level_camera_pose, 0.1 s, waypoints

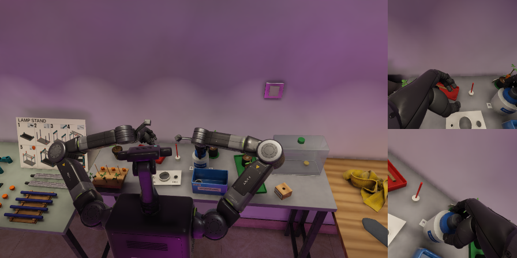R -13 960 961, 0 100 -1, 11 1 99, 49, tips 15 16 124, 21 81 125, 3 79 126, -12 75 122, -27 77 109. L -233 865 947, 48 87 12, 24 0 -97, 33, tips 15 -23 124, 24 -71 125, 6 -70 125, -10 -40 66, -21 -39 59. Base. Camera 1089, -3 64 77, 100 5 0
R497740490500600499511501599049t500500500i500500500m500500500r500500500l500500500 L442716487548587512524500403033t500500500i500500500m500500500r500500500l500500500 B500500500

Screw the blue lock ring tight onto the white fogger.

R497740491500600500572500570035t505545483i499471493m501482495r500496500l500496500 L442716487548587511524499403032i500499500r500499499l499500500 B500501500
